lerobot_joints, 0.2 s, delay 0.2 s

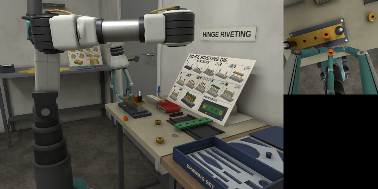R joints 98 35 -91 133 -97 92 51, 351 -58 82, 17 -2 -99, -68 -73 -10, 15, tips 0 -15 199, 12 8 199, -10 6 199. Torso joints 280. Base. Camera 28 -931 356, 40 88 -27, 91 -42 0
{"j1.pos": 98.5, "j2.pos": 34.6, "j3.pos": -90.6, "j4.pos": 133.0, "j5.pos": -97.1, "j6.pos": 92.0, "j7.pos": 51.5, "grip.pos": 9, "thumb_x.pos": 0.0, "thumb_y.pos": -15.0, "thumb_z.pos": 198.8, "index_x.pos": 12.4, "index_y.pos": 8.3, "index_z.pos": 199.1, "middle_x.pos": -10.3, "middle_y.pos": 6.0, "middle_z.pos": 198.5, "t1.pos": 280.0, "forward.pos": 0.0, "left.pos": 0.0, "turn_left.pos": 0.0}

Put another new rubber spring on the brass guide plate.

{"j1.pos": 100.1, "j2.pos": 22.2, "j3.pos": -90.3, "j4.pos": 118.6, "j5.pos": -94.7, "j6.pos": 94.1, "j7.pos": 62.1, "grip.pos": 0, "thumb_x.pos": 0.0, "thumb_y.pos": -8.1, "thumb_z.pos": 196.7, "index_x.pos": 2.5, "index_y.pos": 0.9, "index_z.pos": 195.0, "middle_x.pos": -2.3, "middle_y.pos": 3.0, "middle_z.pos": 195.5, "t1.pos": 279.9, "forward.pos": -0.1, "left.pos": 0.1, "turn_left.pos": 0.0}
